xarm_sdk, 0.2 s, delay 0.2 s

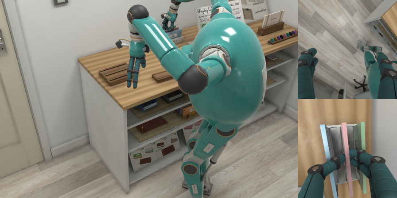R 411 -660 89, 23 -3 -97, 72 -67 19, 3, tips 0 -11 144, 12 9 145, -12 10 145. L 283 388 393, 0 1 -100, 1 -100 -1, 126, tips 0 75 145, 12 -74 147, -12 -74 147. Base. Camera -39 1378 1059, 21 -77 -60, -96 -28 2
right.set_servo_cartesian([411.4, -660.2, 88.7, 168.9, -7.6, 48.5])
right.set_gripper_position(18)
right.move_thumb(0.0, -10.6, 143.7)
right.move_index(11.5, 8.9, 144.7)
right.move_middle(-11.5, 9.6, 144.6)
left.set_servo_cartesian([283.5, 388.2, 392.6, -179.3, -0.1, 0.5])
left.set_gripper_position(850)
left.move_thumb(0.0, 75.1, 145.4)
left.move_index(11.5, -74.1, 146.5)
left.move_middle(-11.5, -74.1, 146.5)
base.move(0.0, 0.0, 0.0)

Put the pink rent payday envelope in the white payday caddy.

right.set_servo_cartesian([411.4, -660.2, 89.0, 168.9, -7.6, 48.5])
right.set_gripper_position(47)
right.move_thumb(0.0, -12.9, 143.9)
right.move_index(11.5, 10.9, 144.7)
right.move_middle(-11.5, 11.6, 144.7)
